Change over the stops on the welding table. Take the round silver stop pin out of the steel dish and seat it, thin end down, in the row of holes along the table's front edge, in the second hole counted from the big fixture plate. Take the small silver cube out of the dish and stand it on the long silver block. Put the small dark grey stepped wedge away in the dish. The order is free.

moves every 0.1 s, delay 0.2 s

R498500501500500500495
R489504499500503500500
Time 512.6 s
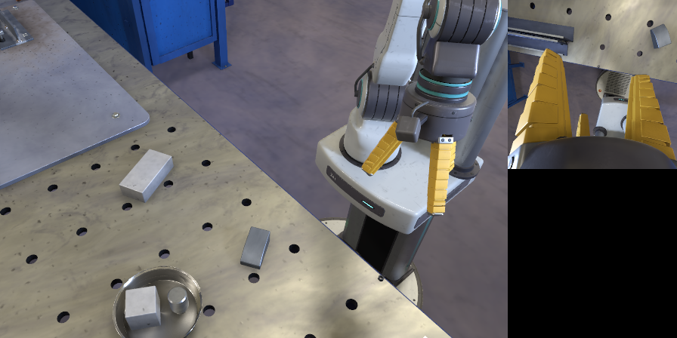C547 R560623356496597476411507545101e573569436

R473510496501507500488
R459515493501511500500
R450518491501513500484
R446520491501513499500
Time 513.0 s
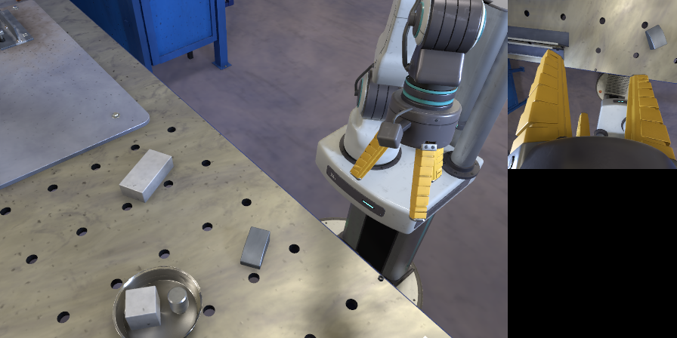C547 R553626355494597477414507551096e572570435

R445521491501512499491
R445520492501512500500
R444520492501511500490
R444520492501510499500
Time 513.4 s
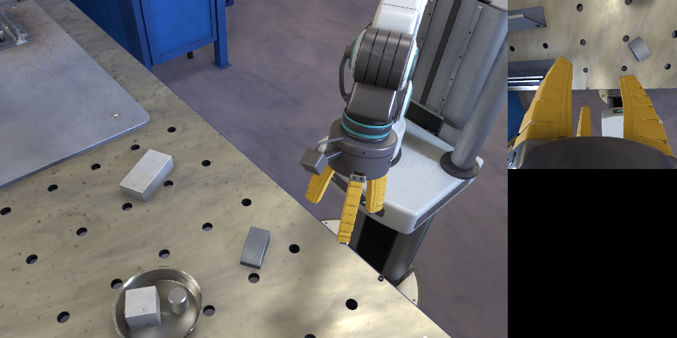C547 R532634350491598480425507566076e565573425

R445520492501510499490
R445520492501510499500
R445520493501509500489
R446521493500508500500
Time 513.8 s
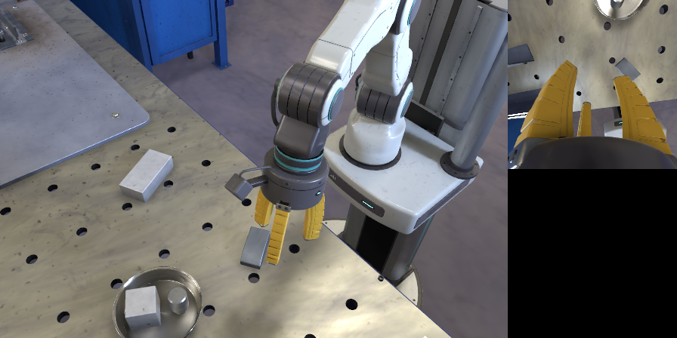C547 R509643347490598484436506577063e553580414

R447520492500507500489
R453518492500506500500
R462515494500505499500
R468511496500504500500
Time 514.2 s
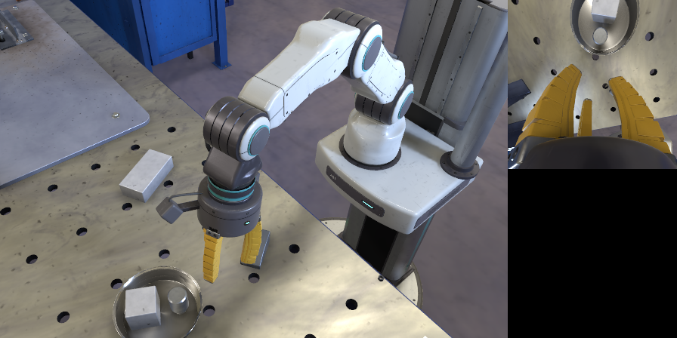C547 R487651343489599487446505584049e538592403

R471512496500503500497
R476518497500503500500
R482523497
R490516498500501500500
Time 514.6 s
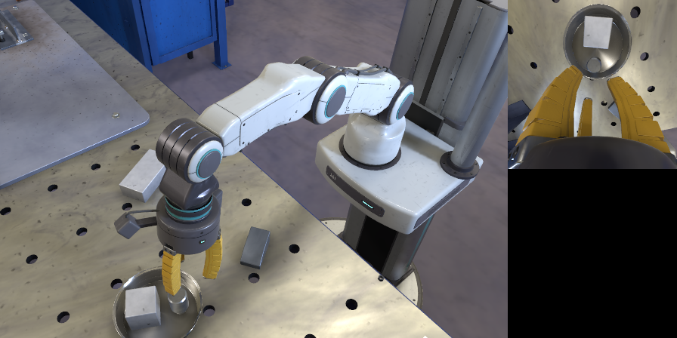C547 R474657341489599488451505587047e526609396

hold
hold
hold
hold
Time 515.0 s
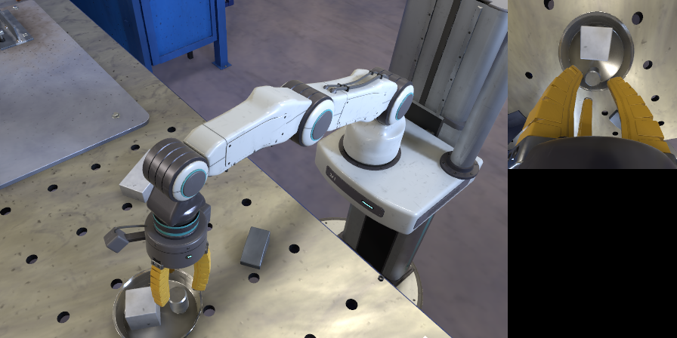C547 R470663340489599489452505588047e521619393

hold
R499499501
hold
hold
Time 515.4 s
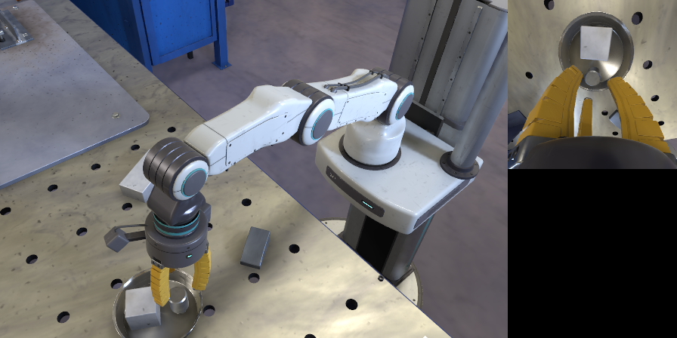C547 R470663340489599489452505588047e521618394

R500499502
hold
hold
R499511500
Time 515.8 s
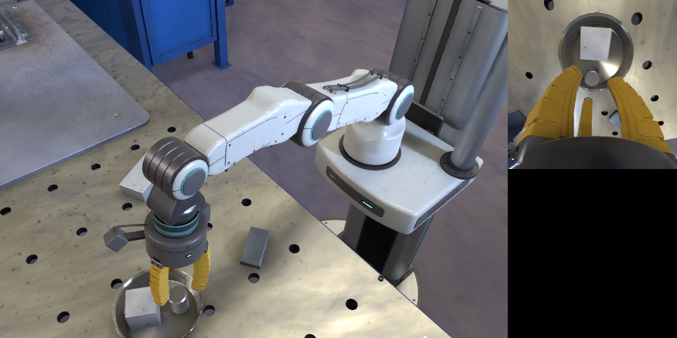C547 R470663340489599489452505588047e521619393

R499522499
R499524499
R499519500
R499512500
